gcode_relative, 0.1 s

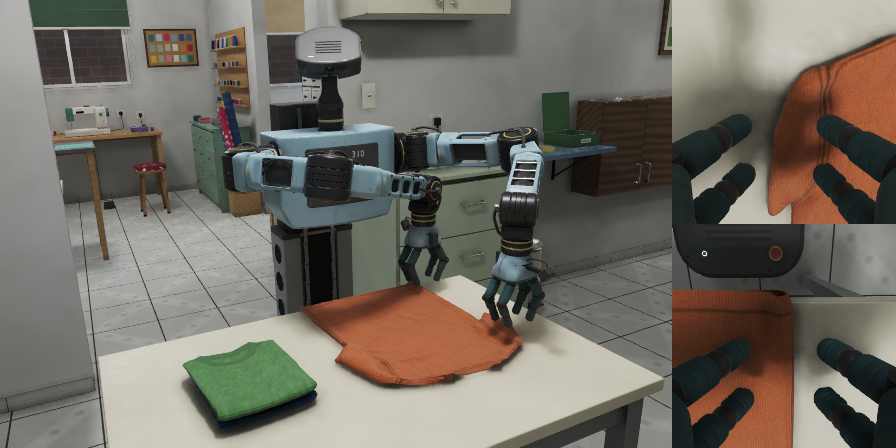R 242 150 40, 0 0 -100, -1 100 0, 41, tips 18 -28 131, 19 29 131, -19 28 131, -19 -29 131. L 533 173 50, 0 -1 -100, 3 -100 1, 40, tips 19 28 131, 19 -28 131, -19 -28 131, -19 28 131. Base. Camera 1324 -575 548, -87 40 -27, 42 90 -4

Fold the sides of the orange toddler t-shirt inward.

T1 G91 G1 X0.2 Y-1.0 Z-2.0 A0.0 B0.0 C0.0 S40.7
T2 G91 G1 X1.2 Y-0.9 Z-3.2 A0.0 B0.0 C0.0 S40.1
